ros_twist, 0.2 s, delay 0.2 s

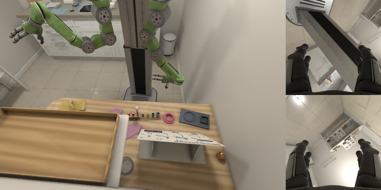R 321 -640 1269, 14 -75 -64, 80 -30 52, 126, tips 18 -74 147, 18 74 147, -18 74 147, -18 -74 147. L 44 225 725, -45 -74 -50, 37 -67 64, 126, tips 18 74 147, 18 -74 147, -18 -74 147, -18 74 147. Base. Camera 974 236 1706, -58 -12 -81, -16 99 -3

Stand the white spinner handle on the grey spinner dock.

right_twist: {linear: {x: 0.002, y: 0.001, z: 0.000}, angular: {x: 0.00, y: 0.00, z: 0.00}}
right_gripper: {position: 0.126}
right_thumb: {thumb_x: 0.000, thumb_y: 0.000, thumb_z: 0.000}
right_index: {index_x: 0.000, index_y: 0.000, index_z: 0.000}
right_middle: {middle_x: 0.000, middle_y: 0.000, middle_z: 0.000}
right_ring: {ring_x: 0.000, ring_y: 0.000, ring_z: 0.000}
left_twist: {linear: {x: 0.000, y: 0.000, z: 0.000}, angular: {x: 0.00, y: 0.00, z: 0.00}}
left_gripper: {position: 0.126}
left_thumb: {thumb_x: 0.000, thumb_y: 0.000, thumb_z: 0.000}
left_index: {index_x: 0.000, index_y: 0.000, index_z: 0.000}
left_middle: {middle_x: 0.000, middle_y: 0.000, middle_z: 0.000}
left_ring: {ring_x: 0.000, ring_y: 0.000, ring_z: 0.000}
cmd_vel: {linear: {x: 0.259, y: 0.117}, angular: {z: 0.28}}
